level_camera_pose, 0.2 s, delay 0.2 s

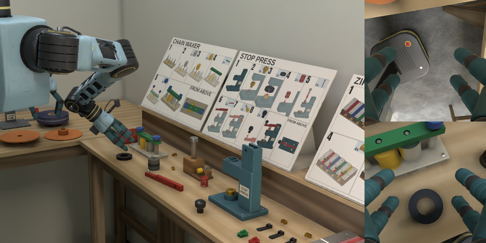R -189 567 1783, 72 68 15, 20 0 -98, 67, tips 19 -42 131, 19 41 131, -19 41 131, -19 -41 131. L -481 493 1859, 0 100 0, 92 0 39, 62, tips 19 39 131, 19 -39 131, -19 -39 131, -19 40 131. Base. Camera 1432, 0 27 96, 100 -1 0
R453642696572568515520500402067t500500500i500500500m500500500r500500500 L380623715500600500592500539062t500500500i500500500m500500500r500500500 B500500500

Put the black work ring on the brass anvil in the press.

R453647696572568515520500402053t500507499i500489499m500489499r500511499 L380623715500600501592500539063
